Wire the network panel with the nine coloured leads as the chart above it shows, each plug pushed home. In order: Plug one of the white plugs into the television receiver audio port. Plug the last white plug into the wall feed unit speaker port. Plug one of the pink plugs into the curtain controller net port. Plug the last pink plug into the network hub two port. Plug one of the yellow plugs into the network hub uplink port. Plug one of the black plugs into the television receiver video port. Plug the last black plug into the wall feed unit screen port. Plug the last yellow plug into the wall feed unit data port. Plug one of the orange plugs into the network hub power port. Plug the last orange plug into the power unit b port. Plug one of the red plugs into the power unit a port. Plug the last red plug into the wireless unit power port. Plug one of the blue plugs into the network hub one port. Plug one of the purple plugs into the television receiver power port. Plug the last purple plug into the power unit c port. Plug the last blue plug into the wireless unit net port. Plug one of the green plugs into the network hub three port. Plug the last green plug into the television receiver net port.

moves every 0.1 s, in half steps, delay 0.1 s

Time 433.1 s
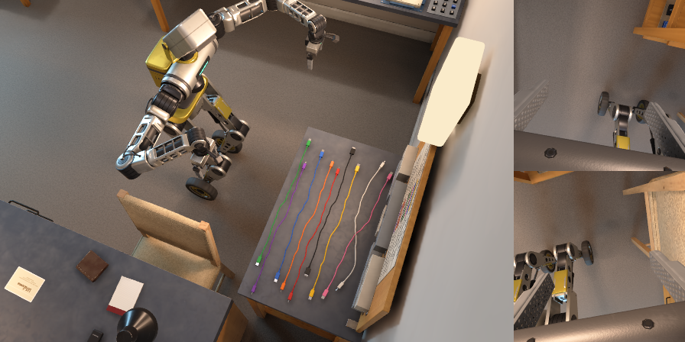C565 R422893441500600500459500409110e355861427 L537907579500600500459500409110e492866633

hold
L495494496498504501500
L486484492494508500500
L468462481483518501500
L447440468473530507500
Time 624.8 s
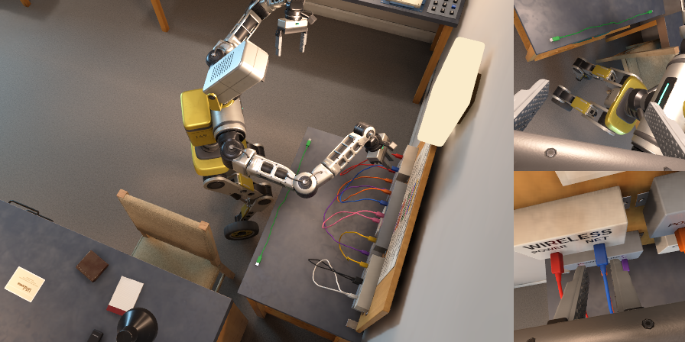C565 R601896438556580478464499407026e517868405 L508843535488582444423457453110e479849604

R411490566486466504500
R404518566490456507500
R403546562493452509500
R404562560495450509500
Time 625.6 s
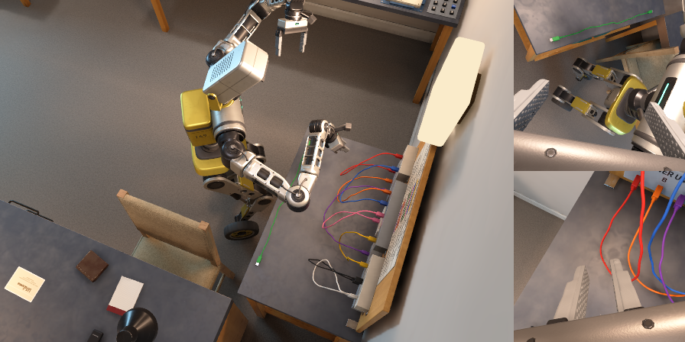C565 R557914467553584510537488408026e509874392 L508844535488582444423457453110e479849604

R404574560495446511500
R410574562496446513500
R416576563496444515500
R425576566496442522500
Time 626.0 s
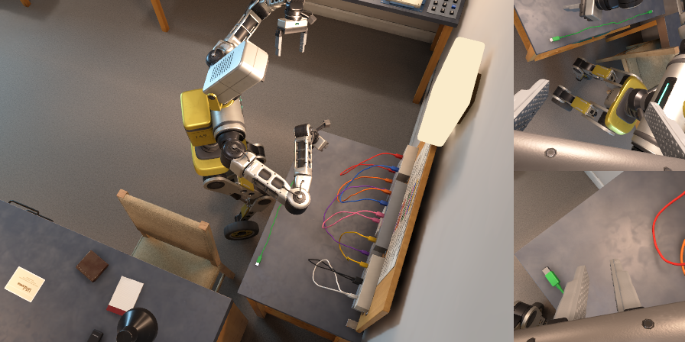C565 R539928479540588524568489428026e510879394 L508843535488582444423457453110e479849604

R433574566495444524500
R450556550495456519500e520516539
R468536533496472513500
R485516515498486506500
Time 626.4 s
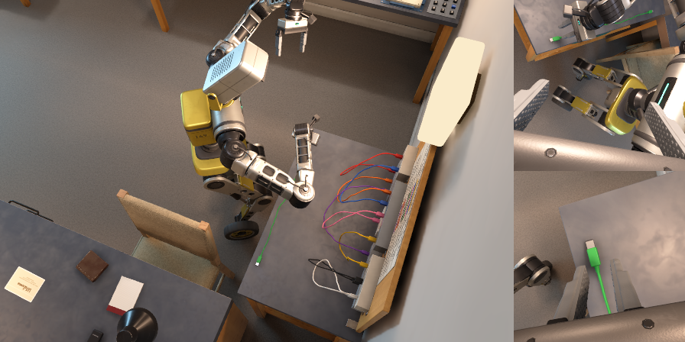C565 R527942492516594531591499458026e514885402 L508843535488582444423457453110e479849604

hold
hold
R503512503512502495500
R506528508526502491500
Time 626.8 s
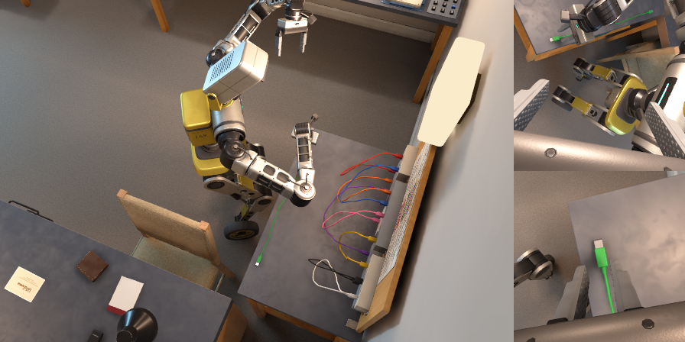C565 R526943493514593533592500461026e515886404 L508843535488582444423457453110e479849604

R506544508535502487500
R507550506536504483500
R501540502524502488500
R500524500
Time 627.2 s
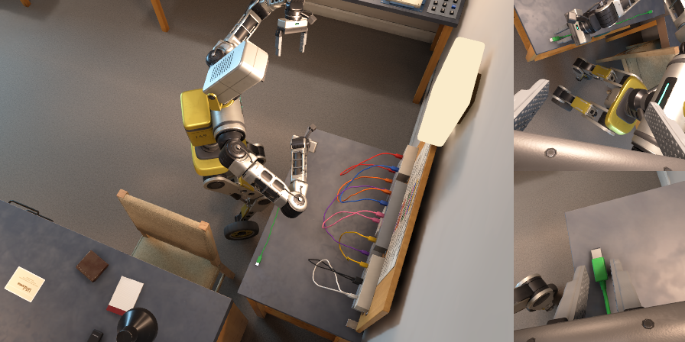C565 R527953495524581553591500460026e506894396 L508843535488582444423457453110e479849604

R500512500
R500504500502500501474
hold
hold
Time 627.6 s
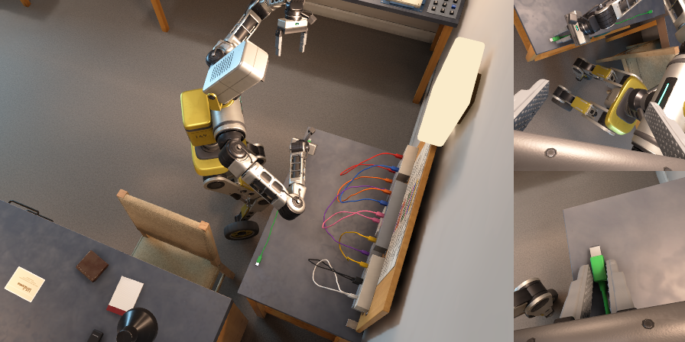C565 R527955495524580555592500460014e504896395 L508843535488582444423457453110e479849604

hold
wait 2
R501486498
R502472494500502500500
R510454474499508504500
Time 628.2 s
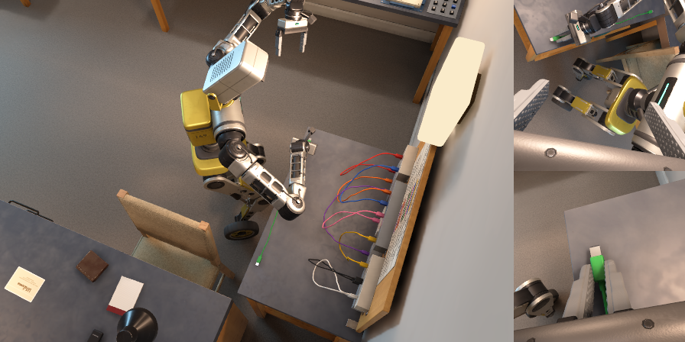C565 R527953494524580555592500460014e504895394 L508843535488582444423457453110e479849604

R517438449498514508500
R526432422497520512500
R532434403498526516500
R534434393499528516500
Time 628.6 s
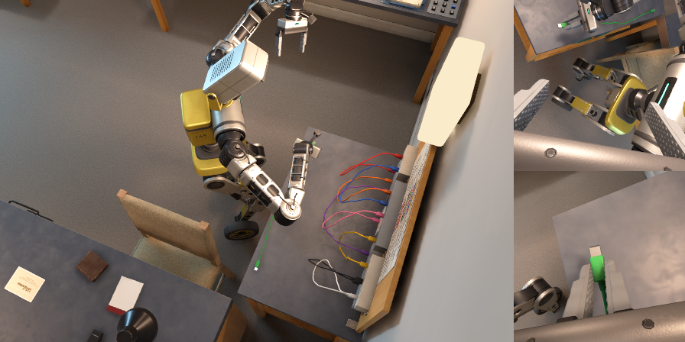C565 R531940481525582551585506448014e500886386 L508843535488582444423457453110e479849604

R534432393500528515500
R534434393500530515500
R535438391501532513500
R537444390500540506500
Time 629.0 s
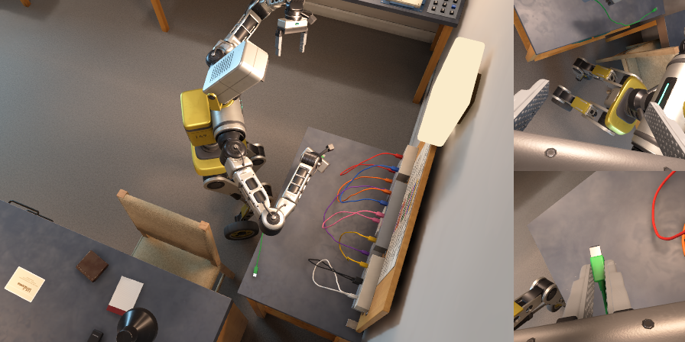C565 R538925457527585545570515431014e486875373 L508843535488582444423457453110e479849604

R540452389500548500500
R540460389497552495500
R539466391494556492500
R540468387493560490500
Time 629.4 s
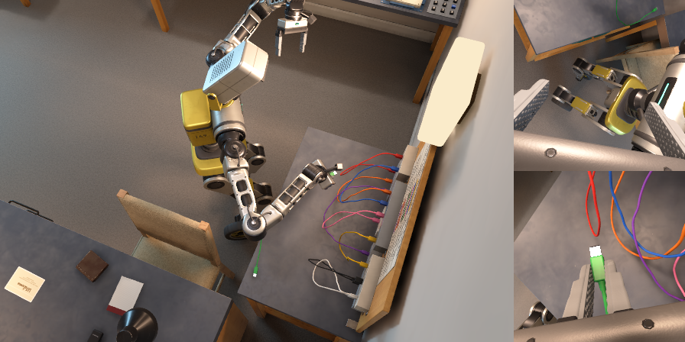C565 R546915432542585532541514410014e471869367 L507843535488582444423457453110e479849604

R541466383491562489500
R542466381490562491500
R541466383490562493500
R542468387490558493500
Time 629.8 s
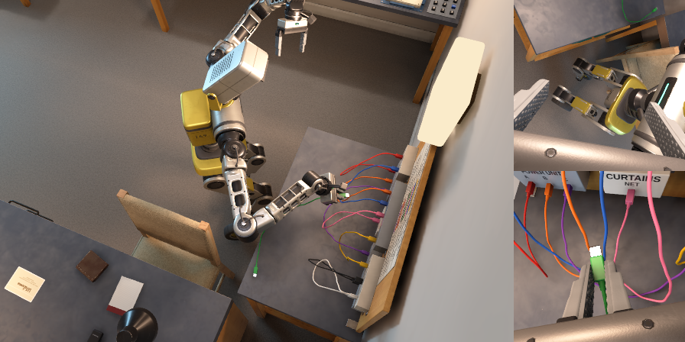C565 R555907406556583503496506400014e464866365 L507843535488582444423457453110e479849604

R546472395489552495500
R553482415490536497500
R559492438494520498500
R563500455496510499500e544504514 Le500502500
